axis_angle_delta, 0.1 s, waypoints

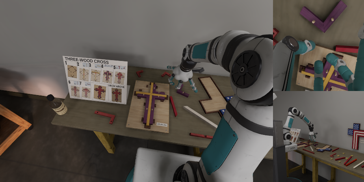R 572 33 96, 16 2 -99, -75 65 -11, 31, tips 0 -23 147, 108 -35 134, 14 19 147, -14 20 147, -113 -36 129. Base. Camera 15 198 705, 60 9 -80, 15 -99 0

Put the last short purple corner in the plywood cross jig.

position: -0.3 -4.4 -2.6; rotation: -0.14 0.48 0.86 14.4; gripper: 3.1; thumb: 0.0 0.0 0.0; index: 0.4 -0.1 -0.4; middle: 0.0 0.0 0.0; ring: 0.0 0.0 0.0; little: 0.0 0.0 0.0
base: 0.0 0.0 0.0
